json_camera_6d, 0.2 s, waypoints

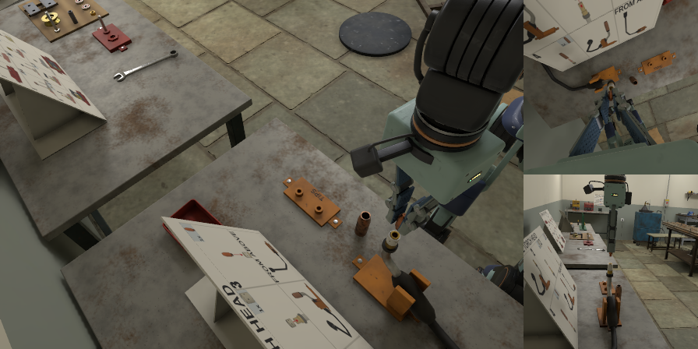R 196 58 495, 10 57 81, -53 -66 53, 10. Camera 699, -8 -57 -82
{"arm": {"position": [0.196, 0.058, 0.495], "rotation": [-0.842, 0.485, -0.239, -0.531, -0.660, 0.532], "gripper": 0.010}}

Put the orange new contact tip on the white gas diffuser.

{"arm": {"position": [0.198, 0.063, 0.505], "rotation": [-0.842, 0.484, -0.238, -0.530, -0.660, 0.532], "gripper": 0.000}}
